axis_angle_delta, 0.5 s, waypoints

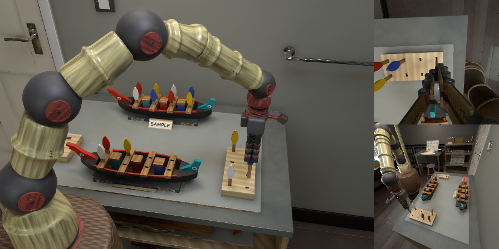R 444 -524 200, -1 0 -100, -100 2 1, 6. Base. Camera -439 -461 966, 79 14 -59, 16 -99 -1

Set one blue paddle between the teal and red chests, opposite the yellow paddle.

position: 0.0 2.3 7.4; gripper: 0.0
